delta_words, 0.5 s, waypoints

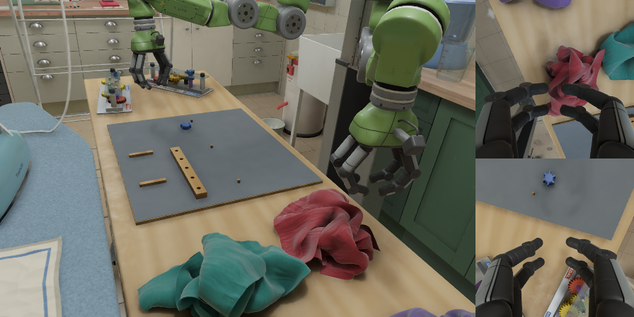R -237 350 1052, 11 98 -13, -75 0 -66, 36, tips 18 -26 147, 18 26 147, -18 26 147, -18 -26 147. L 229 330 493, 0 100 0, -100 0 -9, 17, tips 18 16 131, 18 -16 131, -18 -16 130, -18 16 130. Base. Camera 454, 2 49 87, 100 -4 0

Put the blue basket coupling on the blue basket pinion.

R right 63 down 19 near 77 tipaway 4 ccw 35 tipleft 6 close 1t500500500i500500500m500500500r500500500 L right 0 open 1t500500500i500500500m500500500r500500500
